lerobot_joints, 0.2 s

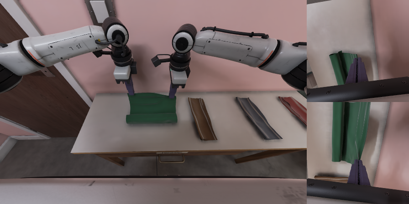R joints 92 26 -89 93 89 -90 -23, 485 -91 896, 5 0 -100, 100 -1 5, 2. L joints 90 28 -85 92 -92 94 -26, 493 108 910, 5 0 -100, 100 -1 5, 2. Torso joints 314. Base. Head 0 52. Camera 145 0 1276, 61 0 -79, 0 -100 0
{"right_j1.pos": 91.7, "right_j2.pos": 26.0, "right_j3.pos": -89.4, "right_j4.pos": 92.9, "right_j5.pos": 89.1, "right_j6.pos": -90.2, "right_j7.pos": -22.5, "right_grip.pos": 2, "left_j1.pos": 90.4, "left_j2.pos": 27.9, "left_j3.pos": -85.3, "left_j4.pos": 92.2, "left_j5.pos": -91.9, "left_j6.pos": 93.7, "left_j7.pos": -26.3, "left_grip.pos": 1, "t1.pos": 314.4, "forward.pos": 0.0, "left.pos": 0.0, "turn_left.pos": 0.0, "pan.pos": 0.0, "tilt.pos": 52.1}

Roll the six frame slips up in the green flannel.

{"right_j1.pos": 92.1, "right_j2.pos": 26.4, "right_j3.pos": -88.5, "right_j4.pos": 94.1, "right_j5.pos": 91.0, "right_j6.pos": -91.8, "right_j7.pos": -21.7, "right_grip.pos": 3, "left_j1.pos": 91.0, "left_j2.pos": 28.6, "left_j3.pos": -84.4, "left_j4.pos": 93.9, "left_j5.pos": -89.8, "left_j6.pos": 95.4, "left_j7.pos": -25.1, "left_grip.pos": 3, "t1.pos": 314.4, "forward.pos": -0.1, "left.pos": 0.0, "turn_left.pos": 0.0, "pan.pos": 0.0, "tilt.pos": 52.1}
